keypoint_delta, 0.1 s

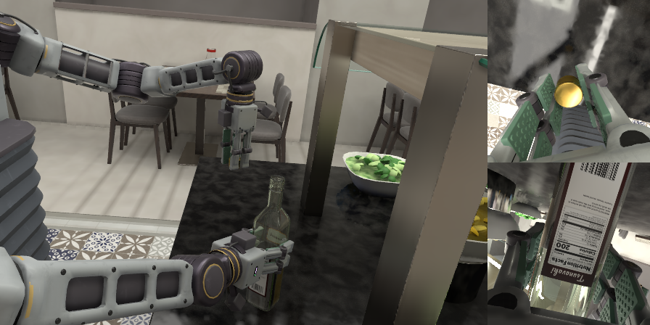R 87 452 640, 57 26 78, -81 0 59, 61. L 7 373 897, 0 100 0, 53 0 -85, 29. Camera 1451, 3 39 92, 100 -8 0

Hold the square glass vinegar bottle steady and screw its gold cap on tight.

R500500500491500506507499494 L505449484501500510500500486
